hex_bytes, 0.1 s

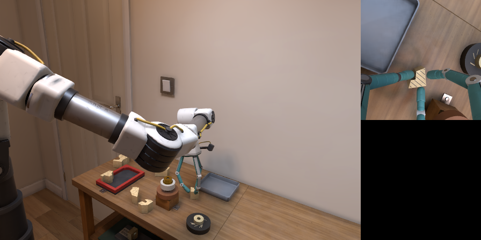R 75 553 787, 12 97 -23, -60 -11 -79, 26, tips 0 -21 199, 16 9 199, -16 9 199. Base. Camera 1394, 1 31 95, 100 -4 0

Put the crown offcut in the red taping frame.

7FC805806800800800DA48007E280D82D81A8117C9820816800800800
